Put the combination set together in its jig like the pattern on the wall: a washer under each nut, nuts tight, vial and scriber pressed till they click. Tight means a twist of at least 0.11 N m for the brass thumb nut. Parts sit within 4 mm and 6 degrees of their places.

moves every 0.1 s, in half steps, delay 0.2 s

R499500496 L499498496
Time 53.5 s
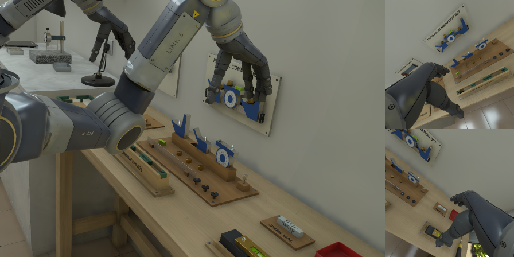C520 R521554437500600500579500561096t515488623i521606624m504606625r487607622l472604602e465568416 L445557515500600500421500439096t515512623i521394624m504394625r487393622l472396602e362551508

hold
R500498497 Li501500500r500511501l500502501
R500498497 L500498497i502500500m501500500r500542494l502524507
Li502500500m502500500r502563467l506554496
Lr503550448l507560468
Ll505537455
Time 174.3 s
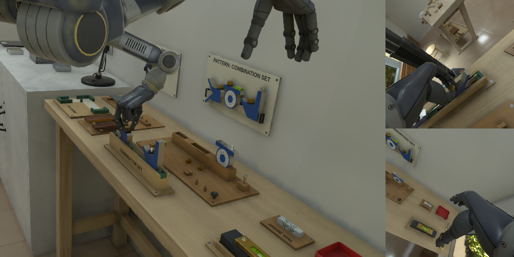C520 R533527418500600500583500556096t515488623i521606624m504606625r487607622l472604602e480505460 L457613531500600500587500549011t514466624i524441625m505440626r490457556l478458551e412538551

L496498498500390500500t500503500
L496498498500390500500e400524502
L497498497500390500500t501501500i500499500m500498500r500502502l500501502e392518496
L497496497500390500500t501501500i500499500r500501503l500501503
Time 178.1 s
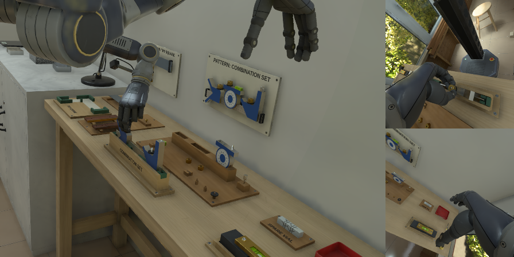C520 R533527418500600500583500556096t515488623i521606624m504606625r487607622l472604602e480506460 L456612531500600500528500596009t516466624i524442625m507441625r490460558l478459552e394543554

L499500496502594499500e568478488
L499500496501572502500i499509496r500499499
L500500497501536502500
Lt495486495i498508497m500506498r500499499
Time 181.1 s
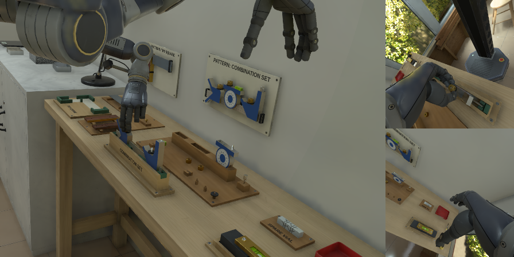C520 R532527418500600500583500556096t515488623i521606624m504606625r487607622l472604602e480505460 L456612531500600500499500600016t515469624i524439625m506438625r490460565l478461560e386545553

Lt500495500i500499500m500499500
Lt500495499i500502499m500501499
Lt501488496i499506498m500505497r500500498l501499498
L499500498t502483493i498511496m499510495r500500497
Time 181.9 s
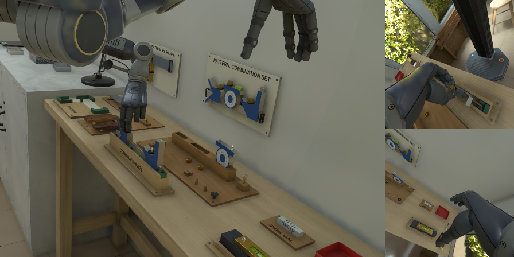C520 R533527418500600500583500556096t515488623i521606624m504606625r487607622l472604602e480505460 L456613531500600500502500600008t516465624i524443625m506440624r490460563l479461557e386545553

L502500496500600500500r500500497l500500498
L500500497501602502500t497488496m501505498l500499498e585476490
L499500496501602502500t495487496i499509497r500499497l500499498
L497500497501578502500t494485495i499510497m500504498l500499498e555480488
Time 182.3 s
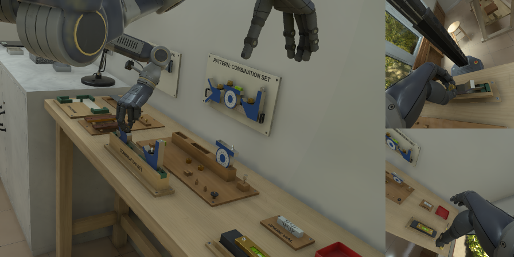C520 R533527418500600500583500556096t515488623i521606624m504606625r487607622l472604602e480505460 L457613531500600500564500577008t519465624i523442626m505444625r490460560l479460554e402541553

L499500498500538500500t494483494i498512496m500505498l500499498
Lt493483493m500505497r500499499
L497500500i497513495l500499499
Lr499499499
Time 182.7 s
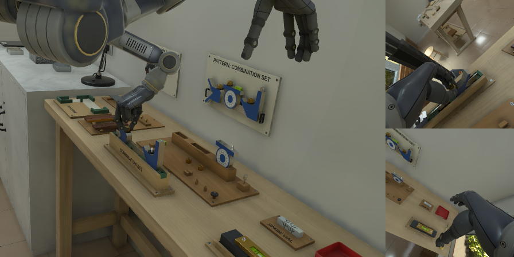C520 R533527418500600500583500556096t515488623i521606624m504606625r487607622l472604602e480505460 L457613530500600500591500541007t520464624i524441626m506444624r490459557l478459552e413537551

L499498498500498500500t496491497i499507498m500503499
L499498498500494500500t500499500i501500500m500500501r500501500l500501500
L497500500502472499500t500501500i500498500m500498500
L497500500502436499500t500503500i500497500m500497500e465514508
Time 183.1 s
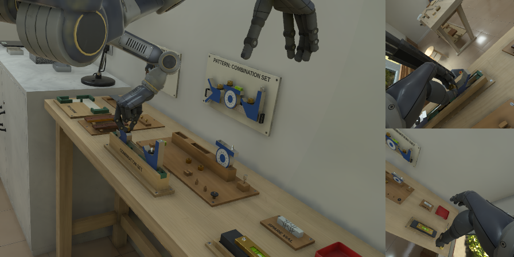C520 R533527418500600500583500556096t515488623i521606624m504606625r487607622l472604602e480505460 L457613531500600500591500542007t520465624i524441626m505444625r490458556l478458551e413537551

L497498500500410500500t499503500i499496500m500496500
L497498500500402500500t498505500i499494500m500493500r500500502l501500501e428522510
L496498498499402498500t497504500i500496499m501494500r500499504l501501503
L497498497499402498500t497502500i500498499r500500505e410520501
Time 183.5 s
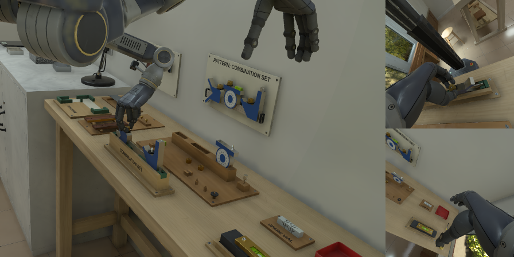C520 R533527418500600500583500556096t515488623i521606624m504606625r487607622l472604602e480505460 L457613531500600500558500581015t520468624i524437626m505440625r490459557l478459551e405540553

L497496497500424500500t497501501l500501505
L499496498500464500500t498500500i500501500l500501504
Lr500500502l500501504
L502500496500500500500r500500502
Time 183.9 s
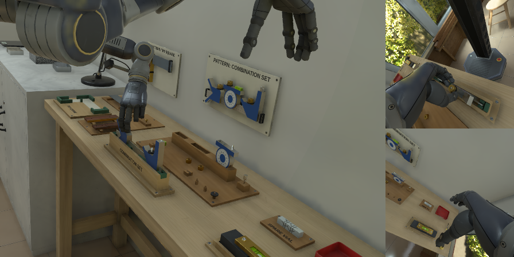C520 R532527418500600500583500556096t515488623i521606624m504606625r487607622l472604602e480505460 L456612531500600500501500600022t516472625i524434625m506435625r490460562l478460556e387544554

L500500497500500500500r500500502
Lr500500502l501500501
L497498497t499496500i500504500m500504500r500500502
hold
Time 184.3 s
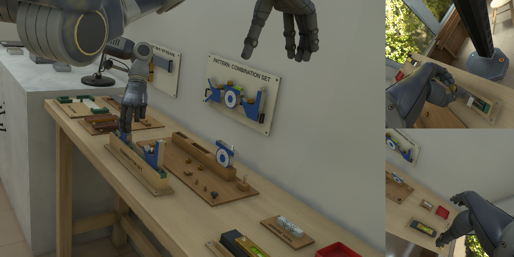C520 R533527418500600500583500556096t515488623i521606624m504606625r487607622l472604602e480505460 L457612531500600500499500600021t516471624i524435625m506435625r490460564l478461559e386545553

Lt500496500i500505500m500504500
Lt500496500i500505500m500504500
Lt500501500i500505500m500504500
Li500505500m500504500
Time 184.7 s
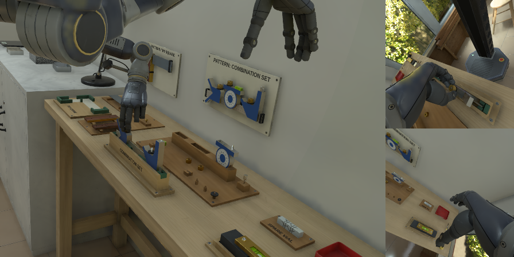C520 R532527418500600500583500556096t515488623i521606624m504606625r487607622l472604602e480505460 L456612531500600500499500600013t515468624i524440625m506439625r490460566l479461559e386545553

Lt500495498i499502499m500501499
Lt501485496i499503498m500503498r500500498l500499498
Lt502479493i498506497m499506497r500500497l500500497
Li498508497m499508497l501500497
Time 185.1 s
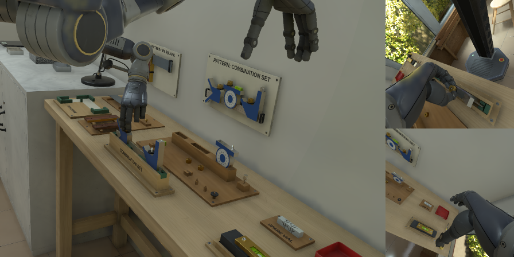C520 R533527418500600500583500556096t515488623i521606624m504606625r487607622l472604602e480505460 L456612531500600500500500600011t515468624i524442625m506441625r490460566l479461559e386545553

L497498497500524500500i498510497m499509496r500500497l501500497
L499498496500564500500r500500497e565486503
L500500497502592499500i498510496l500500498
L502500496503600500500r500500497l500500498e594478495
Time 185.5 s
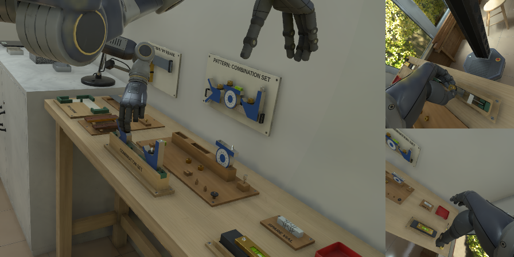C520 R532527418500600500583500556096t515488623i521606624m504606625r487607622l472604602e480505460 L456612531500600500513500599008t516464623i524442625m505442625r491460562l479461556e388544554

L500500497501602502500t497483494i498511496m501505498l500500498
L499500498500602500500t493483494i498513495r499499497l500499498e575476487
L497500500500580500500
L496500498501538502500t490484494m500501499l500499499
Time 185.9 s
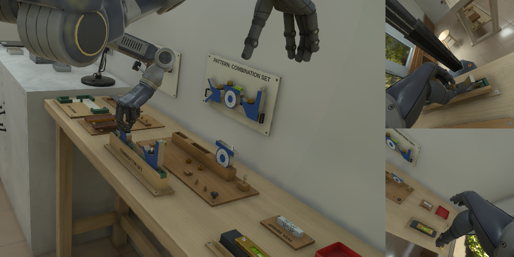C520 R533527418500600500583500556096t515488623i521606624m504606625r487607622l472604602e480506460 L457613530500600500577500564006t523464623i524440626m505446623r491460558l479461553e406540553

Lt490484494m500499500r500499499l500499499
L497500500500502500500
hold
Lt490484494m501498501r500498499l500499499
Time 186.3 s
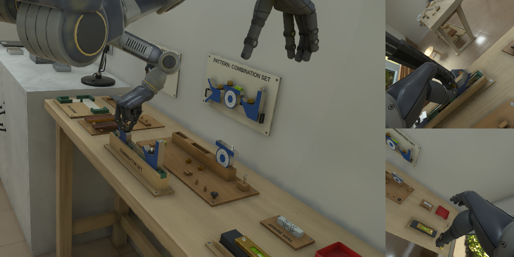C520 R533527418500600500583500556096t515488623i521606624m504606625r487607622l472604602e480505460 L457613530500600500591500541005t521464624i524439626m505447622r490459557l478459552e413538551

L499500498500498500500t495492498i499507498m500499501r500499500
L497500500500494500500t501500500i500501500m500501500r500501500l500500501
L497500500500470500500t501501500i500499500m500499500l500501501
L497500500502434499500t500502500i500497500m500497500e461510509
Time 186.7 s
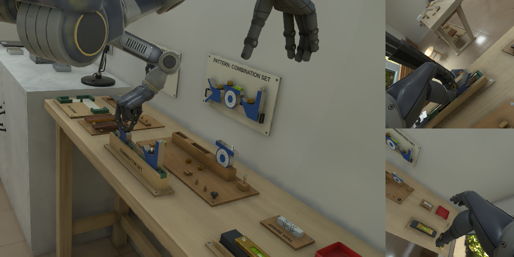C520 R533527418500600500583500556096t515488623i521606624m504606625r487607622l472604602e480505460 L457613530500600500591500542006t520464624i525439626m505447623r490457556l478458551e413538551

L497500500500410500500t499503500i500496500m500496500
L497498500499402498500t500503500i500496500m500496500e425522510
L496498498499402498500t500503499m500496500
L497496497499402498500t500501500e408522501
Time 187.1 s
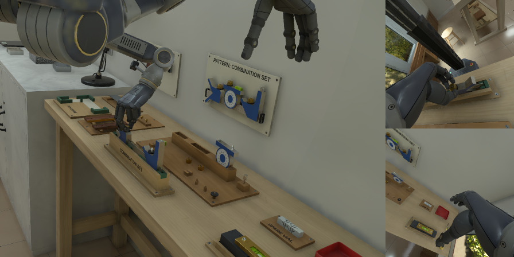C520 R533527418500600500583500556096t515488623i521606624m504606625r487607622l472604602e480505460 L457613531500600500559500581014t520468624i525435626m505444623r490459556l478459552e405540553

L497496497500422500500
L500496497500462500500t500499500m500501500
hold
hold
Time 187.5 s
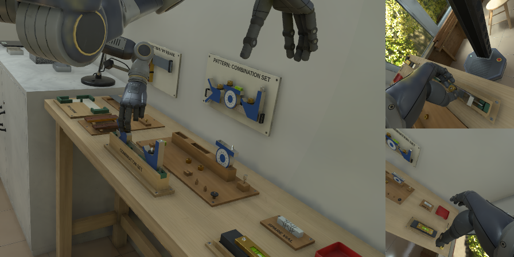C520 R532527418500600500583500556096t515488623i521606624m504606625r487607622l472604602e480506460 L456612531500600500500500600018t520470624i525434626m505440623r490459556l478459552e387545554

hold
hold
Lt499501500i499500500m500497501r500501502l501500501
L497498497t498501500r500500503l501501502
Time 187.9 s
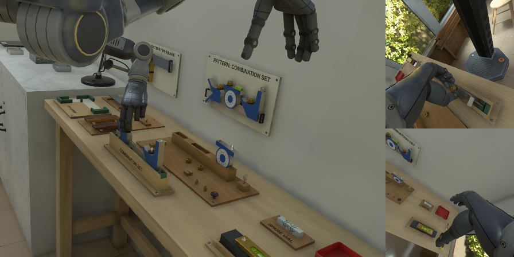C520 R533527418500600500583500556096t515488623i521606624m504606625r487607622l472604602e480506460 L457612531500600500500500600017t521469624i525433626m505441623r490459556l478459552e386545553

L497498497t497501500m500497501r500500503l501502502
Lt497501500i500501499m501497501r500500504l501502503
Lt497501500m501497501r500501504l501502503
Lt498502501m501497501r500500504l500499504
